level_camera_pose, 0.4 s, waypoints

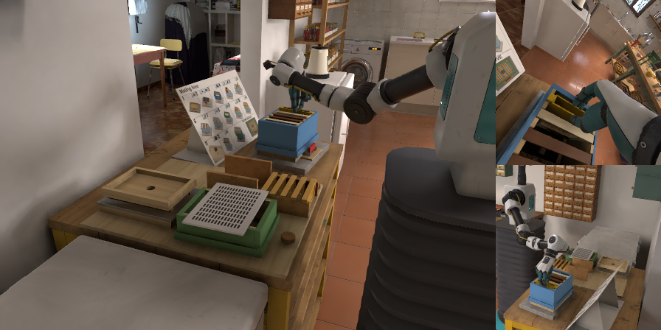R 190 402 1397, 0 100 2, 50 -2 87, 17, tips 14 31 124, 23 63 125, 6 63 125, -11 43 56, -22 42 51. Base. Camera 572, 1 42 91, 100 -1 0
R548601599500600502550498587017t500500500i500500500m500500500r500500500l500500500 B500500500

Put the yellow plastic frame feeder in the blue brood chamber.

R549601599500600502550498587002t502516495i499494498m500492497r500499500l501500500
